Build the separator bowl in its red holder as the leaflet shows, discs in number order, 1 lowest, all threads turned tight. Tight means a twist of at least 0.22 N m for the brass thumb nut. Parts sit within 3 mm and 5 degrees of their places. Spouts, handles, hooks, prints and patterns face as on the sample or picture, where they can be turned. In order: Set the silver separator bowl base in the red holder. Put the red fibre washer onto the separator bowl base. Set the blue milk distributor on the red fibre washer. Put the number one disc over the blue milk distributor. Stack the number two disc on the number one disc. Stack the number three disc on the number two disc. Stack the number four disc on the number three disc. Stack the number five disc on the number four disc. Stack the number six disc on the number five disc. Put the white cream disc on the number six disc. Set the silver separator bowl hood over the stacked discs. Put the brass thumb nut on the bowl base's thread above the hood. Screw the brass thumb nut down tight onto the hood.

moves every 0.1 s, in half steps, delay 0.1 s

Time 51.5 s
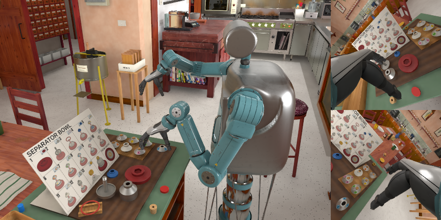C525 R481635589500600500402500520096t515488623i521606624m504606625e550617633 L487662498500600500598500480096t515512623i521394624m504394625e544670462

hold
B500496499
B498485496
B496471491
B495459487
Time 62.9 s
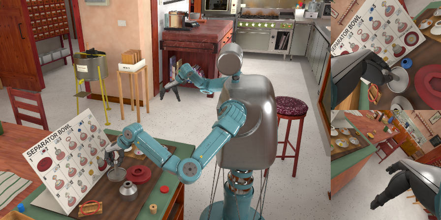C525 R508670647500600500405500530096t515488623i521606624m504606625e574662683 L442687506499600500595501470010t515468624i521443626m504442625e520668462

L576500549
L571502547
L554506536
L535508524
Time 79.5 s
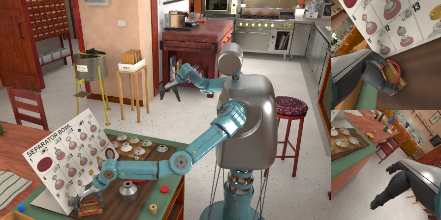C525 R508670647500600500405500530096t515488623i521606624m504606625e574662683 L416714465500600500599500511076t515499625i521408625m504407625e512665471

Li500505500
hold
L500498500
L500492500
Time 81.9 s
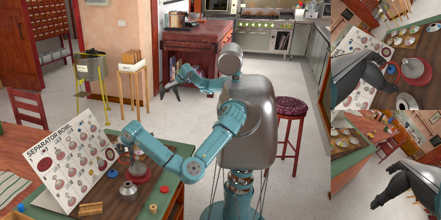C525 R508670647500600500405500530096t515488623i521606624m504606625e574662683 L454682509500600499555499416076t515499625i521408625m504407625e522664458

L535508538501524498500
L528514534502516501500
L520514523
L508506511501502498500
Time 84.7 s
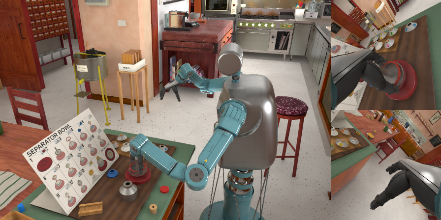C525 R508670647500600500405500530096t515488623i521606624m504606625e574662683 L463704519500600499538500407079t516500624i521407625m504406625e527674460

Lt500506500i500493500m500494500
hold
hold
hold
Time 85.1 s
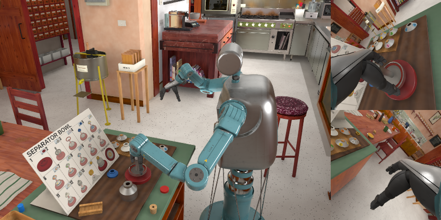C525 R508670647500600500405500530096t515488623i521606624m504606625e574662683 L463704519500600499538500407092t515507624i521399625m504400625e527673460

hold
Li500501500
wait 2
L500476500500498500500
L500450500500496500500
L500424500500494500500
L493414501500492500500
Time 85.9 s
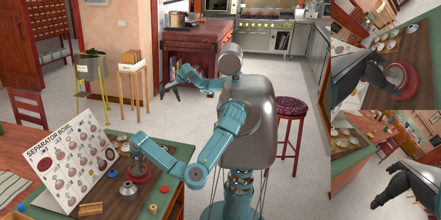C525 R508670647500600500405500530096t515488623i521606624m504606625e574662683 L463698519500600499539500408091t515507624i521400625m504400625e526672459

L459438506500490500500
L423478511501490498500
L404512512501490498500
L402532513502490501500
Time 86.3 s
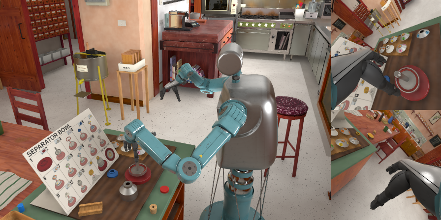C525 R508670647500600500405500530096t515488623i521606624m504606625e574662683 L452686521501600500546500411091t515507624i521400625m504400625e515667468

L406542513501490503500
L416548511499492502500
L440548508499494502500
L467542504499496502500
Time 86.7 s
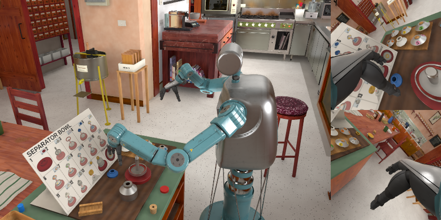C525 R508670647500600500405500530096t515488623i521606624m504606625e574662683 L435694523501600500551500414091t515507624i521400625m504400625e508665478

L487526500
L497510501499498502500
hold
hold
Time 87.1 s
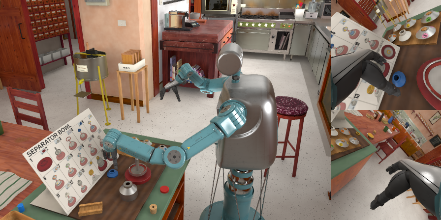C525 R508669647500600500405500530096t515488623i521606624m504606625e574662683 L430700523501600500553500415091t515507624i521400625m504400625e507666481

hold
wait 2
L498506499t500494500i500507500m500506500
L498512499t500489500i500512500m500511500
L500514500t500489500i500513500m500512500
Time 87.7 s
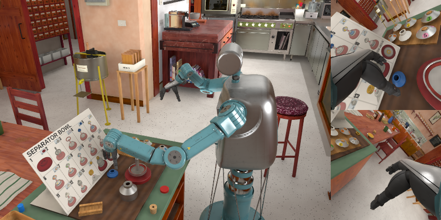C525 R508670647500600500405500530096t515488623i521606624m504606625e574662683 L430700523500600500553500415089t516506625i521402625m504401625e507666481

L500514500t499490500i500512500m500512500
L500514500t499489500i500513500m500512500
L498514499t500489500i500512500m500512500
L498514499t500490500i500505500m500507500
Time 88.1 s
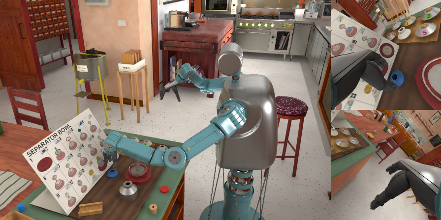C525 R508670647500600500405500530096t515488623i521606624m504606625e574662683 L430703523500600500553500415060t515492625i521418625m504416625e507667482

L500514500t500492500i500504500m500505500
L500514500t500497500m500503500
L500512500t500497500m500503500
L499512502t501494499i500505500m500503500
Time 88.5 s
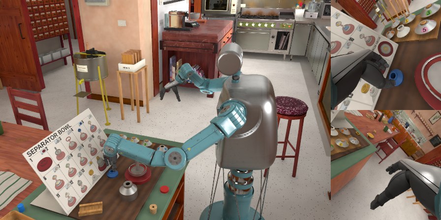C525 R508670647500600500405500530096t515488623i521606624m504606625e574662683 L430706523500600500553500415042t515482625i521425625m504424625e508668482

L499514502t500499500i500501500m500501500
L500514500i500499500
L500514500
L500518500t500501500
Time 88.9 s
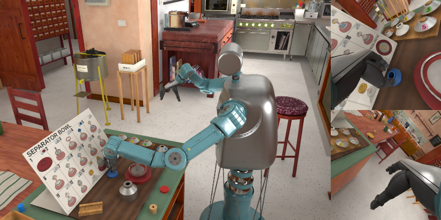C525 R508670647500600500405500530096t515488623i521606624m504606625e574662683 L430709523500600500553500415037t515480625i521427625m504427625e508669483

L500522500
L501516498
hold
hold
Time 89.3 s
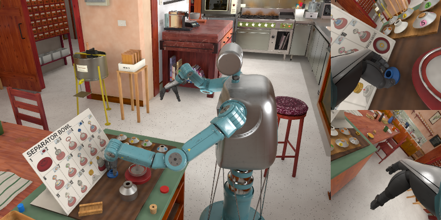C525 R508670647500600500405500530096t515488623i521606624m504606625e574662683 L430713523500600500553500415039t515481625i521426625m504426625e508670483

hold
Lt500497500i500503500m500503500
Lt500494500i500505500m500505500
Lm500505500
Lt500495500i500505500m500505500
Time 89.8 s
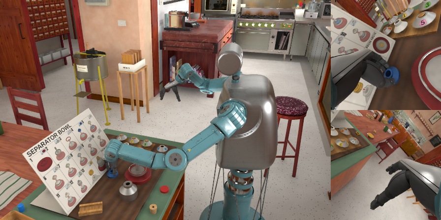C525 R508670647500600500405500530096t515488623i521606624m504606625e574662683 L430713523500600500553500415033t515477625i521429625m504430625e508670483

Lt500495500i500505500m500505500
Lt500498500i500505500m499500500
Lt499500500i500505500m500499500
Lt500498499i500501500m500502499
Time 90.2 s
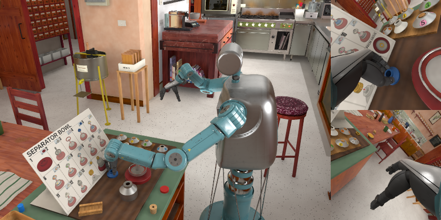C525 R508670647500600500405500530096t515488623i521606624m504606625e574662683 L430713523500600500553500415027t516475625i521434626m504432626e508670483

Lt500493498i500502499m500503499
Lt501490498i500503499m500504499
Lt501492498
hold
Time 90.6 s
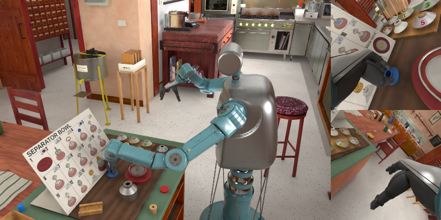C525 R508670647500600500405500530096t515488623i521606624m504606625e574662683 L430713523500600500553500415025t515473624i521435625m504432625e508670483

Lt500493499
Li499504499
hold
L499500502
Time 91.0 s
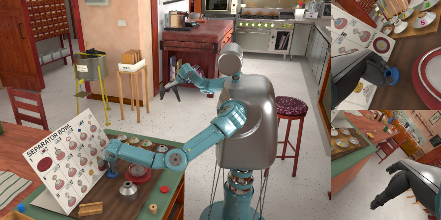C525 R508670647500600500405500530096t515488623i521606624m504606625e574662683 L430713523500600500553500415025t515473625i521435625m504433625e509670483

L499496502
L500488500500502500500i500504499
L500468500500506500500t501491498i500506499m500503499
L500446500500512500500t501490497i500507498m500504499
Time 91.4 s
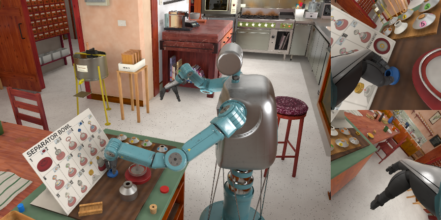C525 R508670647500600500405500530096t515488623i521606624m504606625e574662683 L430711523500600500552500415023t515473625i521435625m504434625e508669483

L504420500500518500500
L514402498500524500500t501489497i500508498
L529396496500530500500
L546404494500532500500
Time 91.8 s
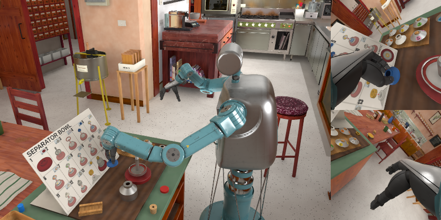C525 R508670647500600500405500530096t515488623i521606624m504606625e574662683 L432693523500600500539500408022t515472624i521435625m504434625e505663482

L569428492500532500500
L589454491501532498500
L599480489501530498500
L595498489501528498500
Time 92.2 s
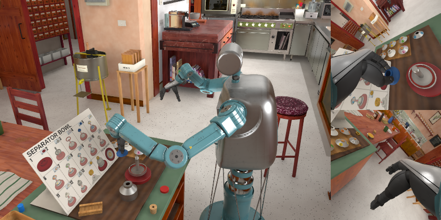C525 R508670647500600500405500530096t515488623i521606624m504606625e574662683 L448679522499600500516500401022t515472624i521435625m504434625e507661475

L578508492499520497500
L554512496499512497500
L530510499
L510506498
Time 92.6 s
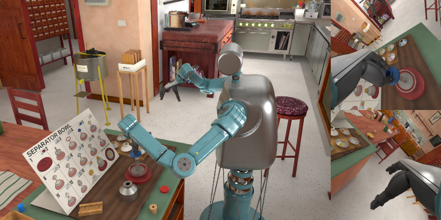C525 R508670647500600500405500530096t515488623i521606624m504606625e574662683 L462680520499600499503499400022t515472624i521435625m504434625e514665467

hold
hold
hold
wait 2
L500502500503500504500
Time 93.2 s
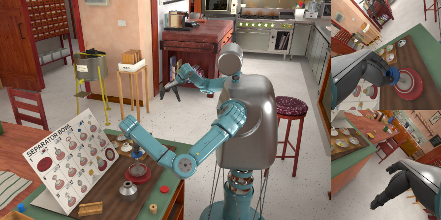C525 R508670647500600500405500530096t515488623i521606624m504606625e574662683 L463681520500600500503500400022t515472624i521435625m504434625e515665466

L501502498505500507500
L501504498505500507500
L503510499504500506500
L500514500
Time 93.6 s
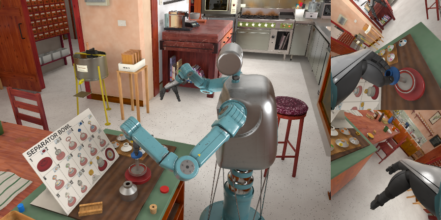C525 R508670647500600500405500530096t515488623i521606624m504606625e574662683 L463682520495600503503503400022t515472624i521435625m504434625e518667464

L501518498
L500530500
L500542500
L500552500
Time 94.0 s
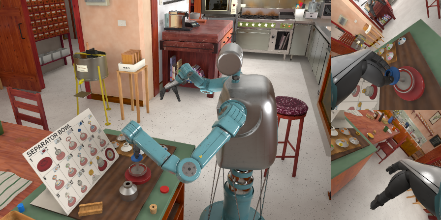C525 R508670647500600500405500530096t515488623i521606624m504606625e574662683 L463688520495600503503503400022t515472624i521435625m504434625e520669464

L500558500
L500556500
L500548500
L500534500
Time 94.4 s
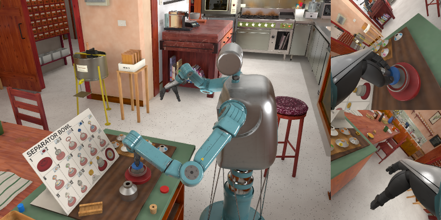C525 R508670647500600500405500530096t515488623i521606624m504606625e574662683 L463700520495600503503503400022t515472624i521435625m504434625e523673464

L500524500
hold
L500504500
hold
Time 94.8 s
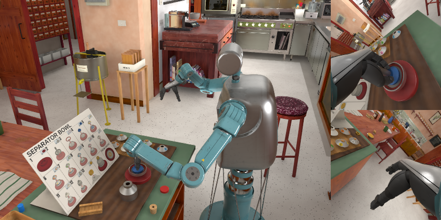C525 R508670647500600500405500530096t515488623i521606624m504606625e574662683 L463703520495600503503503400022t515472624i521435625m504434625e524675464

hold
Lt501492498i499506498m500502499
Lt500497500i500502500m500501500
L500500500500498500500t500501500i500499500m500499500
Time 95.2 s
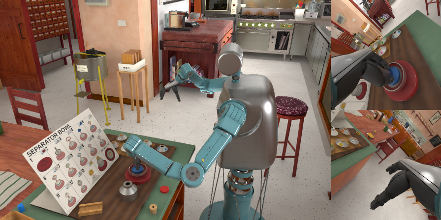C525 R508670647500600500405500530096t515488623i521606624m504606625e574662683 L463703520495600503503503400022t516472624i521435625m504434625e524675464

Lt500501500i500499500m500498500
L500496500t500502500i500498500m500498500
L500490500500498500500t500502500i500498500m500497500
L500472500500496500500t500506500i500493500m500494500
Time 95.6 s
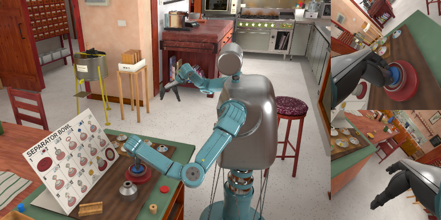C525 R508670647500600500405500530096t515488623i521606624m504606625e574662683 L463702520494600503504503400027t515475624i521433626m504433625e524675464

L500450500500494500500t500511500i500488500m500489500
L499426502501490498500t500515500i500484500m500485500
L497410505499486497500t500518500i500483500m500483500
L495418529499486497500i500487500m500487500
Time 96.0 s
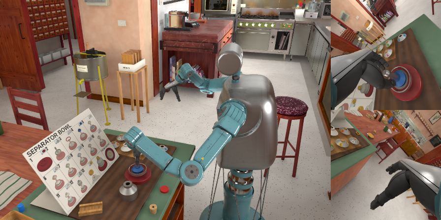C525 R508670647500600500405500530096t515488623i521606624m504606625e574662683 L463687520495600503512503401057t515489625i521417626m504417625e520669463

L492438556499484497500
L490470582499484497500
L486496598501484498500
L486510605500484500500
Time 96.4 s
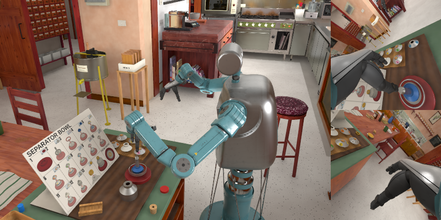C525 R508670647500600500405500530096t515488623i521606624m504606625e574662683 L460680536497600502524502403072t515497624i521410626m504410625e512668473

L486514605500484500500
L486516605500486500500
L486516605501486498500
L484516604501486498500
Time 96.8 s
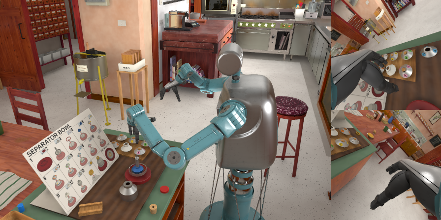C525 R508670647500600500405500530096t515488623i521606624m504606625e574662683 L457682556498600500533501406073t515497624i521410626m504410625e507669485

L486518603500486500500
L486518603500484500500
L485520602500484500500
L486534591500484500500
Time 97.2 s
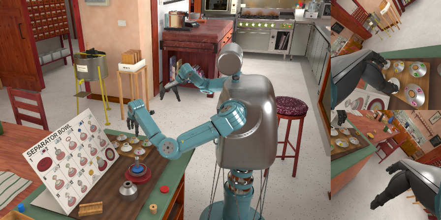C525 R508670647500600500405500530096t515488623i521606624m504606625e574662683 L454687581499600500545500411073t515497624i521410626m504410625e503668508

L489550575501486498500
L495554547502488501500
L496548521502492501500
L498530504
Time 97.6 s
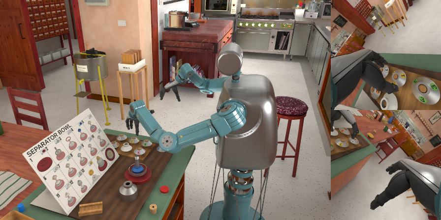C525 R508670647500600500405500530096t515488623i521606624m504606625e574662683 L452696592500600500552500415073t515497624i521410626m504410625e504669516

hold
hold
hold
hold
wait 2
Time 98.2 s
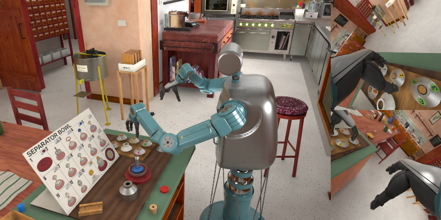C525 R508670647500600500405500530096t515488623i521606624m504606625e574662683 L452698592500600500553501415073t515497624i521410626m504410625e505671517

L500520500
L499542502
L499548502
L500544500
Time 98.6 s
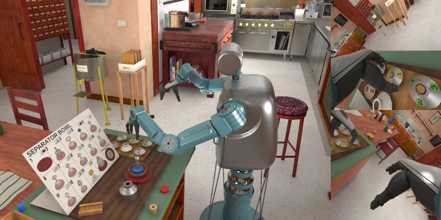C525 R508670647500600500405500530096t515488623i521606624m504606625e574662683 L452705592500600500553500415073t515497624i521410626m504410625e507673517

L500534500
L502526501
L500514500
hold
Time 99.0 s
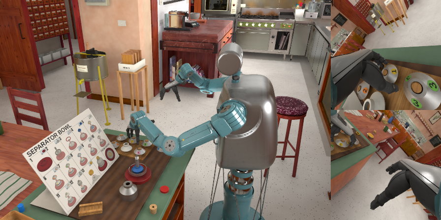C525 R508670647500600500405500530096t515488623i521606624m504606625e574662683 L452711592500600500553500415073t515497624i521410626m504410625e508675517

L500500500
hold
Lt500497500i500501500m501503500
Lt500495500i500506500m501505500
Li500508500
Lt500495500i500503500m500505500
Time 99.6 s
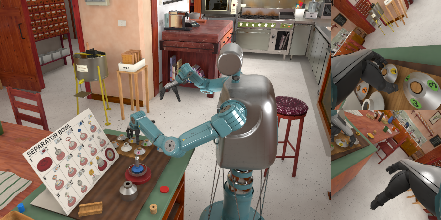C525 R508670647500600500405500530096t515488623i521606624m504606625e574662683 L452711592500600500553500415066t515494624i521413626m504413625e508675517

Lt500496500i500503500m500504500
Li500500499m500501500
Lt500494500i500503500m500502500
hold
